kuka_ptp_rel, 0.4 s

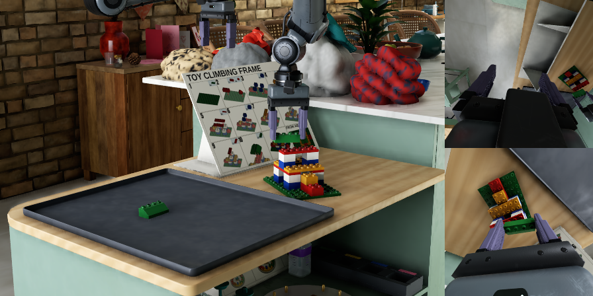R joints 28 49 -67 89 -58 -35 62, 350 -298 142, 0 0 -100, -76 65 0, 63. L joints 23 -6 -14 82 1 -106 13, 546 118 326, 0 0 -100, 0 -100 0, 94. Torso joints 683. Base. Camera -1076 -1389 540, 72 66 -24, 68 -74 0

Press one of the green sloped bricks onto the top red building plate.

R: PTP_REL {A1 4.61, A2 -3.72, A3 -1.81, A4 -8.29, A5 -0.14, A6 2.97, A7 -13.64}
R: GRIP(52.9)
